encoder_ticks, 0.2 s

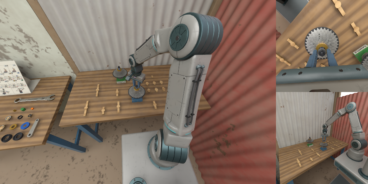R joints 15 23 32 116 -17 45 -116, 490 92 171, 1 1 -100, 59 81 1, 27. Torso joints 568. Base. Head -7 52. Camera -2 141 732, 61 -7 -79, -12 -99 0
2214,2314,2413,3365,1853,2559,727,27,568,0,0,2048,1971,2644

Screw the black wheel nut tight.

2216,2314,2415,3363,1854,2563,720,27,568,0,0,2048,1971,2644
